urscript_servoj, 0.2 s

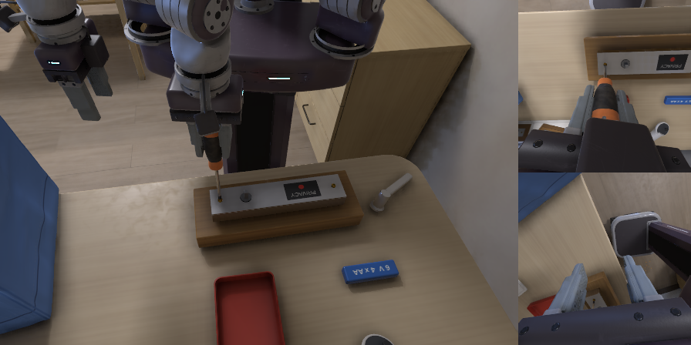R joints 12 -11 25 131 0 35 -104, 277 -238 247, -1 0 -100, -100 -3 1, 52. L joints -37 5 35 96 0 43 -140, 345 -26 231, 0 0 -100, -4 100 0, 30. Torso joints 849. Base. Camera 694 69 621, -62 -4 -79, -9 100 2
servoj([0.2171, -0.1922, 0.4363, 2.2942, -0.0025, 0.6124, -1.8207]) # right
rq_move(114) # right
servoj([-0.6477, 0.0926, 0.6178, 1.6784, -0.0034, 0.7476, -2.4501]) # left
rq_move(173) # left
set_torso([0.849])
set_base([0.000, 0.000, 0.0000])

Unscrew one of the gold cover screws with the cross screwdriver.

servoj([-0.6481, 0.0974, 0.6235, 1.6788, -0.0034, 0.7360, -2.4492]) # left
rq_move(199) # left
set_base([0.000, 0.000, -0.0005])
